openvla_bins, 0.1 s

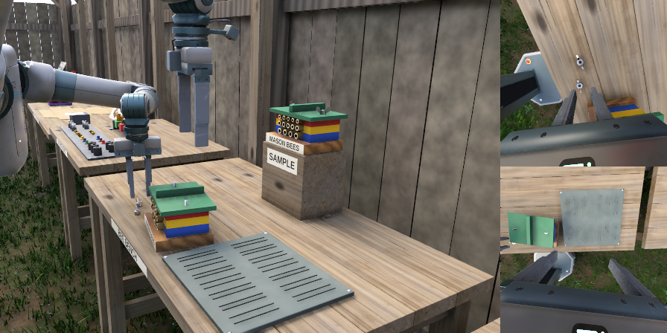R -115 -67 859, -2 96 28, 35 27 -90, 128. L -327 78 1282, -1 96 27, 94 -8 33, 35. Base. Camera 495, 2 -96 -28

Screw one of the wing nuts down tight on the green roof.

128 128 128 128 128 128 255 128 129 128 129 128 127 71 128 128 128
